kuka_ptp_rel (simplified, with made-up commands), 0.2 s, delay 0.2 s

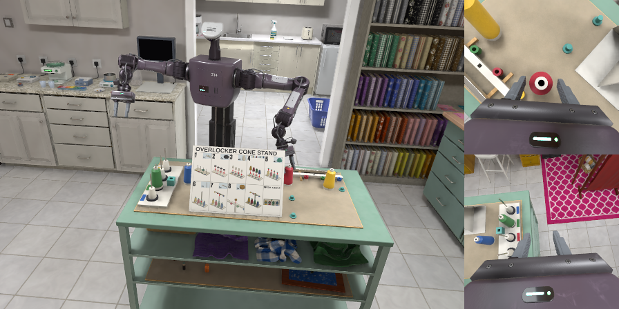R joints 108 64 -92 100 -70 -2 -68, 605 -290 1160, 55 15 -82, 26 -97 0, 46. L joints 94 105 -120 113 -49 -36 -36, 356 561 898, 29 41 -87, 82 -57 0, 65. Torso joints 780. Base. Camera 1969 773 1808, -84 -28 -46, -33 94 4

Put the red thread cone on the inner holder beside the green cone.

L: GRIP(43.9)
